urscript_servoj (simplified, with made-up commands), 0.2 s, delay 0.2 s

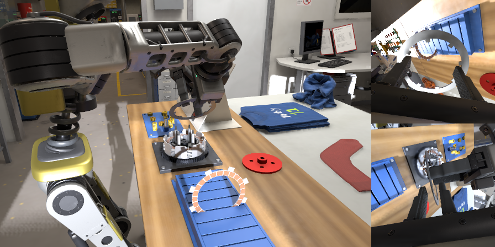R joints 53 114 -48 122 149 -73 16, 283 -312 264, 13 70 -71, 13 69 71, 22. L joints 87 -8 -80 92 -91 56 -126, 291 -263 225, -13 -69 -71, 66 48 -58, 79. Torso joints 434. Base. Camera -13 -915 468, 37 85 -37, 91 -41 -2
right: servoj([0.9243, 1.9942, -0.8436, 2.1207, 2.5996, -1.2726, 0.2710])
right: rq_move(203)
left: servoj([1.5106, -0.1318, -1.4026, 1.6026, -1.5965, 0.9706, -2.2014])
left: rq_move(73)
set_torso([0.434])
set_base([0.000, 0.000, 0.0000])

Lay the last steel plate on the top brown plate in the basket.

right: servoj([0.9312, 2.0062, -0.8328, 2.0947, 2.6041, -1.3107, 0.2623])
left: servoj([1.5270, -0.1224, -1.4123, 1.6131, -1.5903, 1.0009, -2.1733])
left: rq_move(68)
